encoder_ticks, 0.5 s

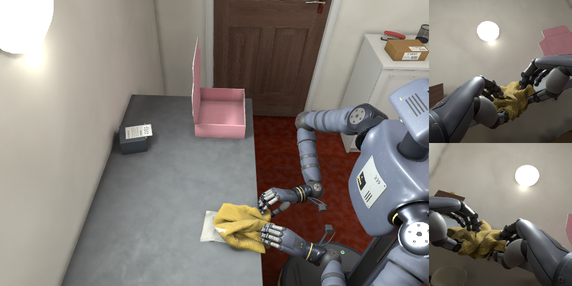R joints 32 48 -100 124 -72 -72 124, 400 -67 812, 72 44 -54, 61 -3 79, 22, tips 15 30 124, 21 66 125, 4 67 125, -12 65 122, -28 67 109. L joints 46 37 -115 121 -67 -80 125, 396 12 810, 68 -50 -53, -60 3 -80, 38, tips 15 -23 124, 21 -75 125, 4 -78 125, -12 -75 122, -27 -77 109. Torso joints 633. Base. Camera 603 636 1879, -1 -71 -70, -100 0 1
2415,2592,909,3461,1227,1225,3459,22,15,30,124,21,66,125,4,67,125,-12,65,122,-28,67,109,2574,2471,736,3425,1287,1141,3471,38,15,-23,124,21,-75,125,4,-78,125,-12,-75,122,-27,-77,109,633,0,0,2048

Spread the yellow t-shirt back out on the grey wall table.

2411,2591,908,3464,1230,1224,3455,0,17,49,119,21,56,123,4,63,124,-12,62,122,-28,64,109,2571,2474,737,3437,1296,1141,3465,7,16,-43,120,21,-61,123,4,-67,124,-12,-66,122,-27,-68,110,633,0,0,2048
